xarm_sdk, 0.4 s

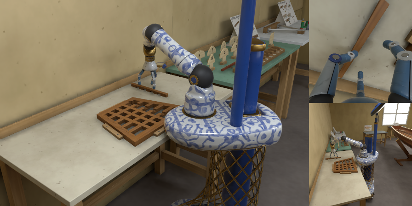R 213 -553 63, 0 1 -100, 76 65 1, 84, tips 0 -15 147, 58 34 146, -58 34 147. Base. Camera 472 1311 791, -14 -90 -42, -99 16 -1
arm.set_servo_cartesian([212.6, -552.7, 62.6, 179.7, -0.4, 130.6])
arm.set_gripper_position(502)
arm.move_thumb(0.0, -15.3, 146.5)
arm.move_index(58.1, 33.5, 146.4)
arm.move_middle(-58.4, 33.6, 146.9)
base.move(0.0, 0.0, 0.0)

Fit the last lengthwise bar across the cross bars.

arm.set_servo_cartesian([206.0, -579.6, 56.1, 179.9, 0.3, 130.6])
arm.move_thumb(0.0, -15.0, 146.3)
arm.move_index(58.5, 33.3, 146.6)
arm.move_middle(-58.9, 33.5, 146.9)
base.move(-0.1, -0.2, 0.0)
